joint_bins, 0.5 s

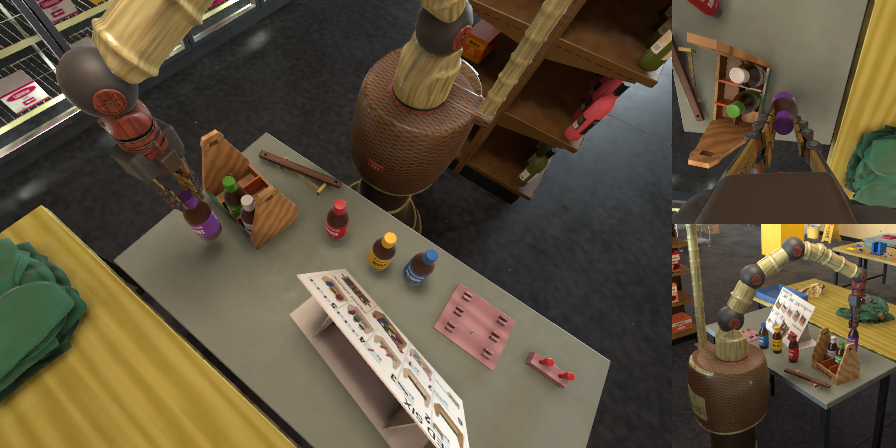R joints 17 31 19 69 0 60 -116, 700 -203 250, -1 0 -100, 99 15 -1, 29. Torso joints 268. Base. Camera 795 222 812, -39 -22 -89, -60 79 6

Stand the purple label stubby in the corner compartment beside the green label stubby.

154 103 134 152 130 124 141 1 128 128 128 128
